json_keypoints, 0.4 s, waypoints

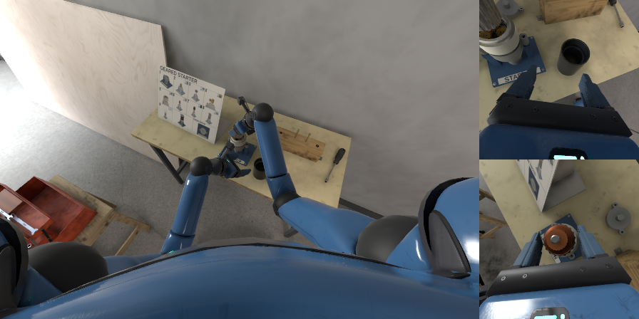R 624 -36 180, 44 35 -82, 62 -78 0, 66. L 464 -40 132, 38 -63 -67, -86 -52 0, 80. Base. Camera 98 -5 790, 51 -4 -86, -7 -100 0
{"right": {"points": [570.6, -78.3, 278.9, 596.8, -2.4, 179.9, 650.6, -69.8, 180.0]}, "left": {"points": [417.7, 36.0, 212.4, 420.8, -65.8, 131.5, 506.6, -14.0, 131.6]}, "base": [0.0, 0.0, 0.000]}

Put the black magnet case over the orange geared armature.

{"right": {"points": [553.5, -91.5, 319.1, 579.7, -15.6, 220.1, 633.5, -83.0, 220.2]}, "left": {"points": [417.7, 35.9, 212.4, 420.8, -65.9, 131.5, 506.6, -14.1, 131.6]}, "base": [0.0, -0.1, 0.000]}
